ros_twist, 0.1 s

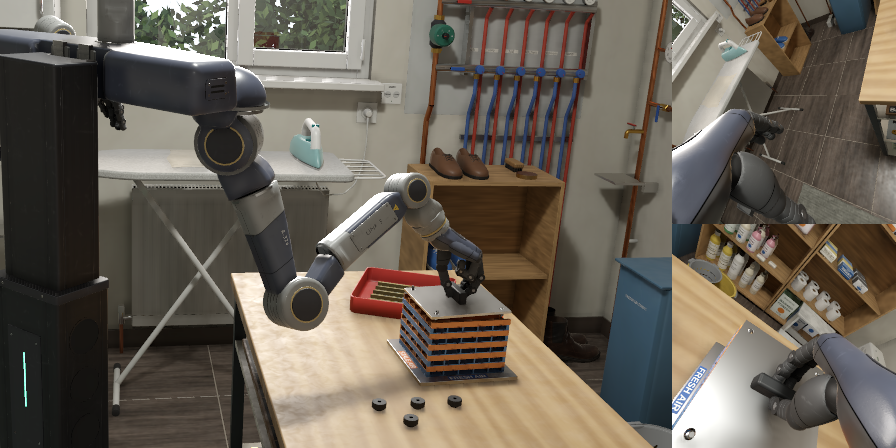R 464 -479 154, 2 -4 -100, 70 -72 4, 11, tips 15 33 125, 23 59 126, 6 60 125, -10 43 56, -22 42 50. L 336 357 363, 0 0 -100, -100 0 0, 96, tips 15 12 123, 21 -106 124, 4 -106 125, -13 -107 122, -28 -104 102. Base. Camera -1060 -1127 746, 82 50 -28, 54 -84 6

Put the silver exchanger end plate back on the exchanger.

right_twist: {linear: {x: 0.012, y: -0.002, z: -0.024}, angular: {x: -0.06, y: -0.05, z: 0.06}}
right_gripper: {position: 0.000}
right_thumb: {thumb_x: 0.000, thumb_y: 0.000, thumb_z: 0.000}
right_index: {index_x: 0.000, index_y: 0.000, index_z: 0.000}
right_middle: {middle_x: 0.000, middle_y: 0.000, middle_z: 0.000}
right_ring: {ring_x: 0.000, ring_y: 0.000, ring_z: 0.000}
right_little: {little_x: 0.000, little_y: 0.000, little_z: 0.000}
left_twist: {linear: {x: 0.000, y: 0.000, z: 0.000}, angular: {x: 0.00, y: 0.00, z: 0.00}}
left_gripper: {position: 0.096}
left_thumb: {thumb_x: 0.000, thumb_y: 0.000, thumb_z: 0.000}
left_index: {index_x: 0.000, index_y: 0.000, index_z: 0.000}
left_middle: {middle_x: 0.000, middle_y: 0.000, middle_z: 0.000}
left_ring: {ring_x: 0.000, ring_y: 0.000, ring_z: 0.000}
left_little: {little_x: 0.000, little_y: 0.000, little_z: 0.000}
cmd_vel: {linear: {x: 0.000, y: 0.000}, angular: {z: 0.00}}
